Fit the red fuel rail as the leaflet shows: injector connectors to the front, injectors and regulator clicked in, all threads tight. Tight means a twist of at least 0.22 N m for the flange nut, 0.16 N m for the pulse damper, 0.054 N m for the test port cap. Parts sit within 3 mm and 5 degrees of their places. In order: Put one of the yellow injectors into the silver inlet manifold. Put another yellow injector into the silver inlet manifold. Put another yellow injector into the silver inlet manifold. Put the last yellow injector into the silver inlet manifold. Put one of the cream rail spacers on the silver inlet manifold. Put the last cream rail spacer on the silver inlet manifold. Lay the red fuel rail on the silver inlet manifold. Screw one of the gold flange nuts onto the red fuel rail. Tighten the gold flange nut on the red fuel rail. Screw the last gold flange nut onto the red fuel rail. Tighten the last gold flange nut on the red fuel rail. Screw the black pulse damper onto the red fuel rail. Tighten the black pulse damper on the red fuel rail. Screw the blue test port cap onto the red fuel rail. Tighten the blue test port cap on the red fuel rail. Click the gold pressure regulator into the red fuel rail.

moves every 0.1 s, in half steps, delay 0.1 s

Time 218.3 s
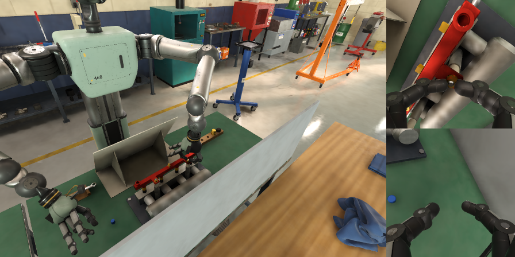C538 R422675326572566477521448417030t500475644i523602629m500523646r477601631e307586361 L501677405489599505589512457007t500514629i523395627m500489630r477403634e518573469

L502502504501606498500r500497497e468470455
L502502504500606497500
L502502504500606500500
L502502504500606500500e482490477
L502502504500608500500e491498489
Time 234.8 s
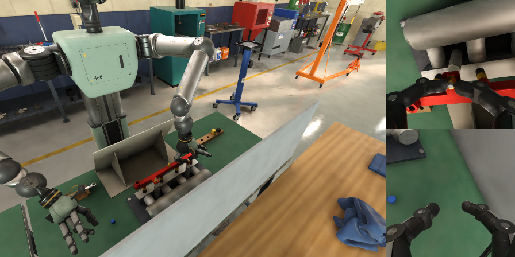C538 R422675326572566477521448417030t500475644i523602629m500523646r477601631e307586361 L501678405512599503408512463008t500514628i523396628m500489630r477397628e511563461

hold
L500508503500518500500
L499508504500534500500
L499508504500540500500
L499508504502540501500
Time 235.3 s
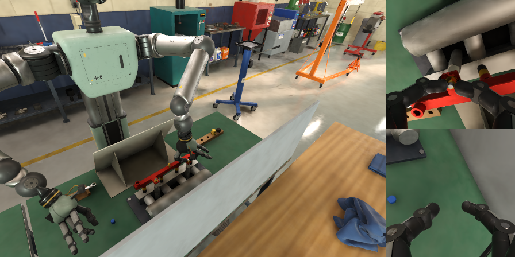C538 R422675326572566477521448417030t500475644i523602629m500523646r477601631e307586361 L501678405512599501403512478008t500514628i523396628m500489630r477397628e511562461

L499508504502540501500
L499508504500542500500
L499506504500542500500
L499506504500538500500
L500506503500524500500
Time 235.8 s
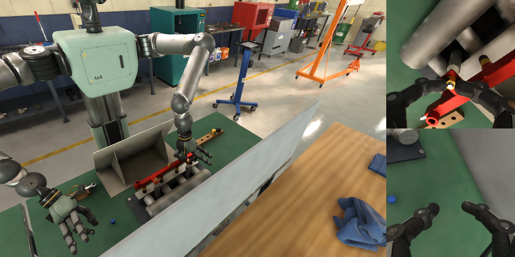C538 R422675326572566477521448417030t500475644i523602629m500523646r477601631e307586361 L501678405512599497402512514009t500514628i523396628m500488630r477397628e511559462

L500508503500510500500
hold
hold
L500502503t500492495m500515492
L499500504t500500501m500501500
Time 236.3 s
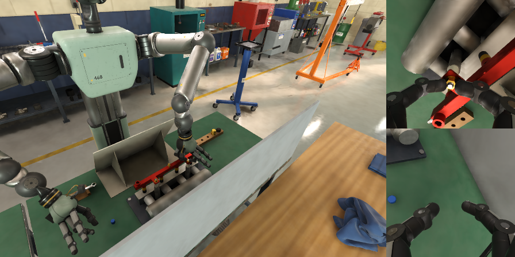C538 R422675326572566477521448417030t500475644i523602629m500523646r477601631e307586361 L501678405512599496404513524009t500514628i523396628m500488631r477397628e511559463

L499500504t500501500m500499500
L499500504
Lt500501499m500499500
L500496503t500502500m500499500
L500480503t500506500m500495500
L500462503t500507500m500492500r500500501
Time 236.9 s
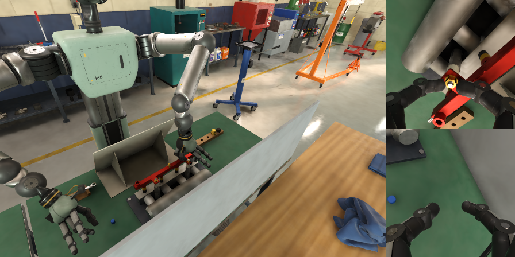C538 R422675326572566477521448417030t500475644i523602629m500523646r477601631e307586361 L501677405512599496404512525013t500516628i523396628m500486631r477397628e511558463

L500454503i500501501m500494500
L499456504r500501501
L499474504
L500492503
Lt500500501
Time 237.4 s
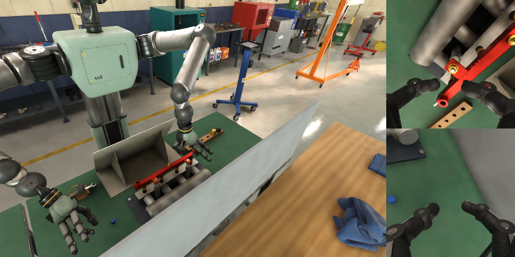C538 R422675326572566477521448417030t500475644i523602629m500523646r477601631e307586361 L501668405512599496404512525026t500523628i523397629m500479631r477397629e511552466

hold
Lt500500501
L499498504t500506507m500494506
Lt500520515m500478515
Lt500540517m500459516
Lt500541510m500456508
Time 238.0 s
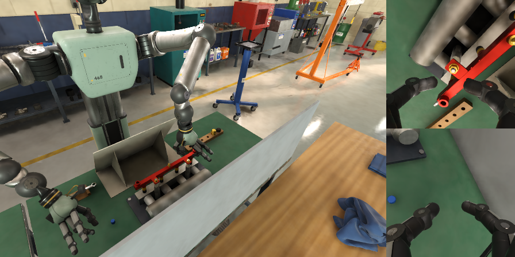C538 R422675326572566477521448417030t500475644i523602629m500523646r477601631e307586361 L501668405512599496404512525040t500529636i523397629m500471639r477397629e511552466

hold
Lt500519498m500485498
Lt500511498m500495499
hold
L500496503t500500499m500502500
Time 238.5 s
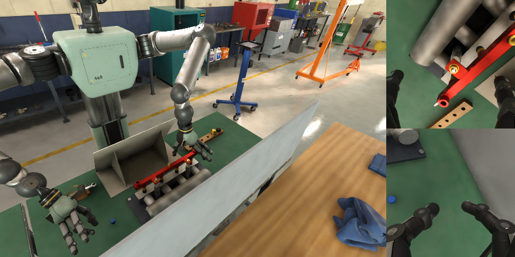C538 R422675326572566477521448417030t500475644i523602629m500523646r477601631e307586361 L501668405512599496404512525126t500574646i523397629m500426647r477397629e511552466

L500486503500492500500t500495499m500505500
L501476506497480500500t500492500m500508500
L505478513493454503500t500490500m500510500
L509486521490428503500t500490500m500510500e515504523
L514492529489416505500t500492499m500510499e519508528
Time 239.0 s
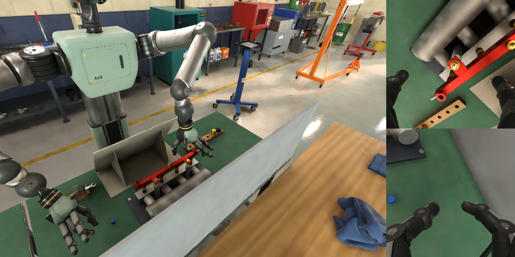C538 R422675326572566477521448417030t500475644i523602629m500523646r477601631e307586361 L501664406512599495401512507114t500567646i523397629m500435647r477397629e512551468

L516492533489416505500t500494499m500510499
L518494540490416503500t500494500m500511500
L519496543490416503500t500494500m500511500
L520498544489416505500t500492500m500511501
L520498544489416505500t500491499m500511500
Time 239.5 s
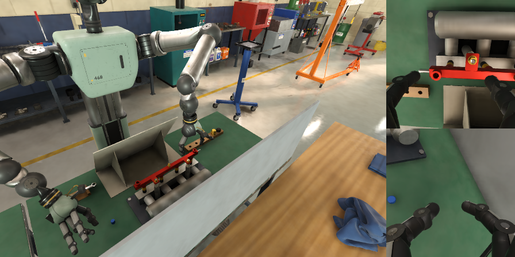C538 R422675326572566477521448417030t500475644i523602629m500523646r477601631e307586361 L506663415511599495427505432088t500557645i523397629m500452646r477397629e519554479

L524500546492416504500t500491500m500512500
L524500549492416504500t500491500m500510500e517512546
L524500549489418505500t500491500m500505500e514512549
L524500549489416505500t500491500m500503500e513512551
L523504551492416504500t500491500
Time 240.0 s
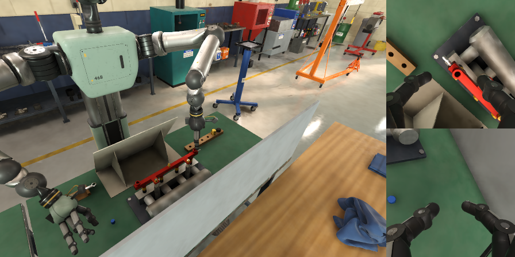C538 R422675326572566477521448417030t500475644i523602629m500523646r477601631e307586361 L512663427511599495498495400061t500545645i523397629m500466647r477397629e525558494

L525504552492418504500t500496500
L526504553491416506500t500495500
L528504554491416506500t500499500
L527506556492416504500t500496499i500501501m500507498r500501501
L526508557492414504500t500498500i500501500m500501500r500500501e501518557
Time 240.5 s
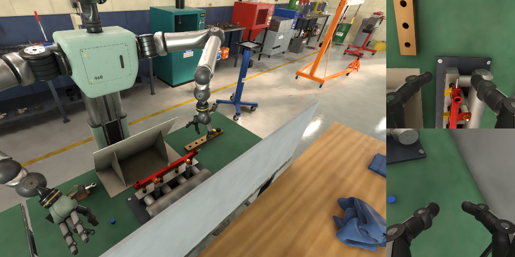C538 R422675326572566477521448417030t500475644i523602629m500523646r477601631e307586361 L520664441510599494570489430052t500537645i523397629m500468647r477397629e528563511

L525510554491416506500t500498500m500501500e498516558
L527510556491416506500t500498500i500499499m500497501e495514560
L528510557491416506500i500498498
L528510557491416506500r500499498
L527514558493416507500i500496496
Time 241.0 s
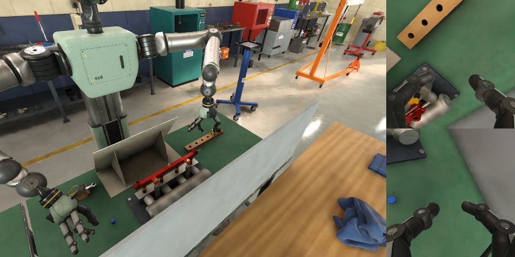C538 R422675327572566477521448417030t500475644i523602629m500523646r477601631e307586361 L527667456509599494600491503048t500535645i523401632m500469647r477399631e527568528

L527516558494416505500i500496496r500497497
L528516557494416505500r500498498
L529518560493416507500e481516551
L529522560493416507500e480512552
L529524560493416507500
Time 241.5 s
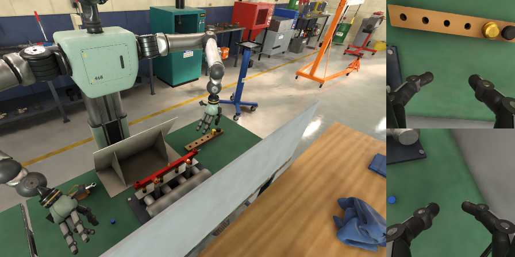C538 R422675326572566477521448417030t500475644i523602629m500523646r477601631e307586361 L536672472507599493566500575048t500534645i523401632m500468647r477401633e522575545

L529526562494416505500r500497498
L531528564494416505500
L531534564493416507500r500496496
L531540564493416507500
L529546562494422505500
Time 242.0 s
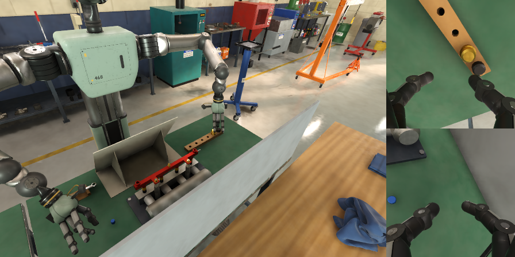C538 R422675327572566477521448417030t500475644i523602629m500523646r477601631e307586361 L544680489507599492491508599048t500534645i523401632m500468647r477399631e516579557

L527550558494428505500
L521542547495444504500
L514532532496462502500
L506516519499482502500
L501502506500496500500
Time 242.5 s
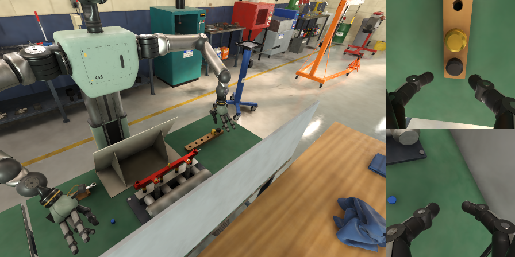C538 R422675327572566477521448417030t500475644i523602629m500523646r477601631e307586361 L551692502506599491437511577048t500534645i523401632m500468647r477398629e513582562

L497498500
hold
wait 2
L497498500
L496498499
hold
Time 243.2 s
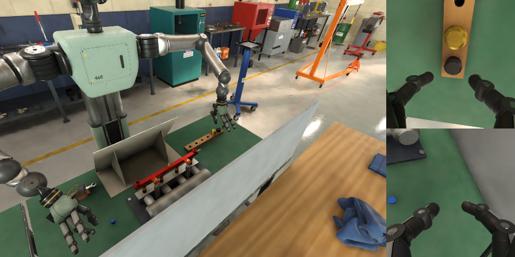C538 R422675327572566477521448417030t500475644i523602629m500523646r477601631e307586361 L552692503507599491435511575048t500534645i523401632m500468647r477397629e513582562

hold
hold
L499514502
L500528500501498498500
L500530500
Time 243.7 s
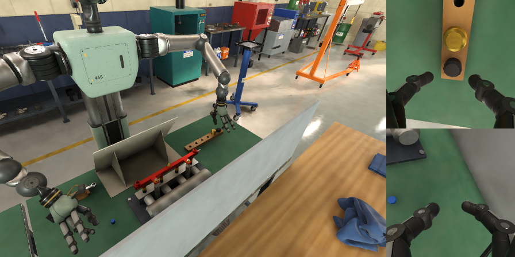C538 R422675327572566477521448417030t500475644i523602629m500523646r477601631e307586361 L551695503507599492435511575048t500534645i523401632m500468647r477397629e513582562

L500526500498498499500
L497522500
L496518502
L497514500
L500508500
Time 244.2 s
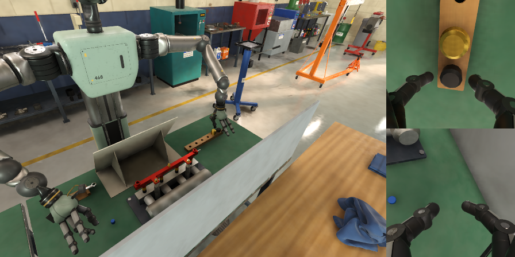C538 R422675327572566477521448417030t500475644i523602629m500523646r477601631e307586361 L552702503507599491434511575048t500534645i523401632m500468647r477397629e515583558

L499504502
hold
hold
hold
L497496500t500497500i500496497m500504500
L497494500t500493500m500507500
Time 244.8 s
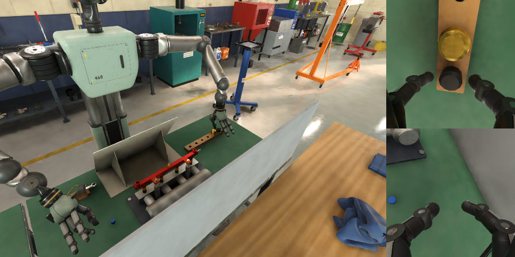C538 R422675327572566477521448417030t500475644i523602629m500523646r477601631e307586361 L552703503507599491434511575048t500534645i523401632m500468647r477397629e516583558

Lt500490500m500510500
Lt500488500m500505500
Lt500495500m500506500
Lt500495500m500505500
Lt500493498i500502502m500513496r500502502
Lt500484494i500505504m500525489r500505504
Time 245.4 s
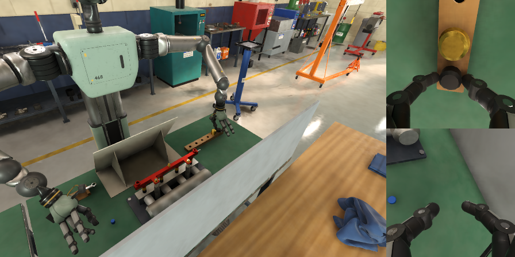C538 R422675327572566477521448417030t500475644i523602629m500523646r477601631e307586361 L551702503507599491434511575029t500524645i523397629m500477647r477397629e515583558

Lt500479491i500506505m500531484r500506505
Lt500480492i500506505m500528487r500506505
Lt500479492i500506505m500529487r500506505
Li500506505m500530487r500507505
Li500506505r500507504
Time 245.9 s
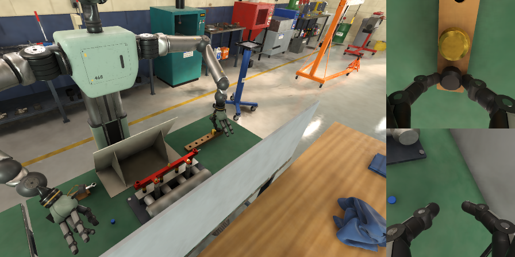C538 R422675327572566477521448417030t500475644i523602629m500523646r477601631e307586361 L551702503507599491434511575026t500523645i523405635m500480646r477405635e515583558

Lr500507504
L499496502t500480492m500529487r500507504
L497480500r500507504
L498462499r500507504
L495440494i500499499r500506503
